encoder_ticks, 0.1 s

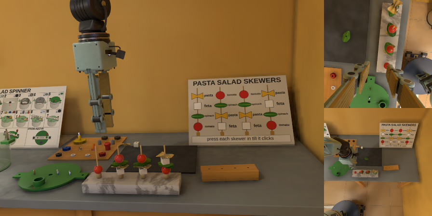R joints -30 23 119 0 37 66, 570 313 200, 1 0 -100, -59 -81 -1, 45. Torso joints 155. Base. Camera 405 -496 404, 40 89 -21, 90 -42 -6
1705,2313,3401,2048,2474,2801,45,155,0,0,2048

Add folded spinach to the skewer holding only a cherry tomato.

1707,2369,3342,2046,2480,2864,45,155,0,0,2048
